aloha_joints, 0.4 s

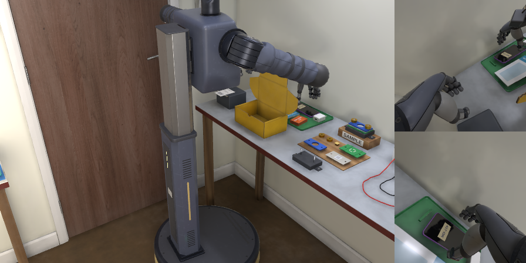R joints 66 8 -94 75 32 -61 71, 593 60 73, 2 -1 -100, 98 22 1, 83, tips 15 -2 124, 21 95 125, 4 96 125, -12 96 122, -28 97 106. L joints 8 88 -36 133 34 -48 75, 408 325 161, 1 -14 -99, -99 -12 0, 40, tips 15 -19 124, 21 -74 125, 4 -74 125, -12 -75 122, -28 -77 109. Torso joints 777. Base. Camera -637 -1386 911, 35 80 -48, 91 -42 -4
[0.140, 1.543, -0.622, 2.327, 0.601, -0.841, 1.311, 0.42, 0.015, -0.019, 0.124, 0.021, -0.074, 0.125, 0.004, -0.074, 0.125, -0.012, -0.075, 0.122, -0.028, -0.077, 0.109, 1.153, 0.143, -1.636, 1.308, 0.556, -1.063, 1.236, 0.86, 0.015, -0.002, 0.124, 0.021, 0.095, 0.125, 0.004, 0.096, 0.125, -0.012, 0.096, 0.122, -0.028, 0.097, 0.106, 0.777, 0.000, 0.000, 0.000]

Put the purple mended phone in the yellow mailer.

[0.140, 1.546, -0.623, 2.325, 0.603, -0.837, 1.310, 0.41, 0.015, -0.019, 0.124, 0.021, -0.074, 0.125, 0.004, -0.074, 0.124, -0.012, -0.075, 0.122, -0.027, -0.077, 0.109, 1.140, 0.137, -1.641, 1.290, 0.540, -1.048, 1.238, 0.86, 0.015, -0.003, 0.125, 0.021, 0.095, 0.125, 0.004, 0.096, 0.125, -0.013, 0.096, 0.122, -0.028, 0.097, 0.106, 0.777, 0.000, 0.000, 0.000]
